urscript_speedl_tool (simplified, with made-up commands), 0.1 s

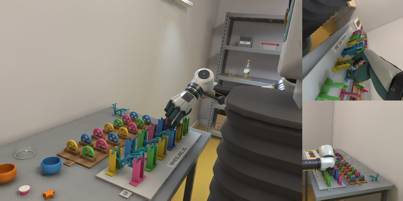R 107 304 787, -41 91 6, -42 -13 -90, 21, tips 15 28 124, 24 65 125, 6 65 125, -10 41 65, -21 39 59. Base. Camera 359, 3 26 96, 100 -10 0

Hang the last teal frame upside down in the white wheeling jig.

speedl(in_tool([-0.052, 0.014, -0.111, 0.00, 0.00, 0.00]), a=5)
rq_move(198)
set_thumb([0.000, 0.000, 0.000])
set_index([0.000, 0.000, 0.000])
set_middle([0.000, 0.000, 0.000])
set_ring([0.000, 0.000, 0.000])
set_little([0.000, 0.000, 0.000])
set_base([0.000, 0.000, 0.00])
